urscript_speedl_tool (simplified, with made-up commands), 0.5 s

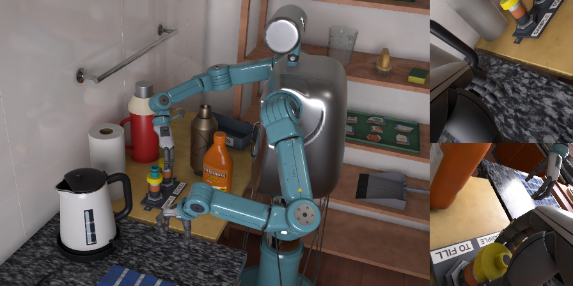R -126 935 1541, 0 100 0, 22 0 -97, 52, tips 15 9 124, 22 76 126, 4 77 126. L -69 967 1169, 0 100 0, 77 0 -64, 77, tips 15 -1 124, 21 -92 125, 4 -93 125. Base. Camera 1849, 3 48 88, 100 -5 0

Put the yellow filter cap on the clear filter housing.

right: speedl(in_tool([0.006, -0.013, -0.029, 0.01, 0.00, 0.03]), a=5)
right: rq_move(55)
right: set_thumb([0.000, -0.014, 0.000])
right: set_index([-0.001, 0.032, -0.001])
right: set_middle([0.000, 0.027, 0.000])
left: speedl(in_tool([0.051, -0.059, -0.054, -0.01, 0.00, -0.06]), a=5)
left: rq_move(83)
left: set_thumb([0.000, -0.022, 0.001])
left: set_index([0.000, 0.015, 0.000])
left: set_middle([0.000, 0.015, 0.000])
set_base([0.000, 0.000, 0.000])
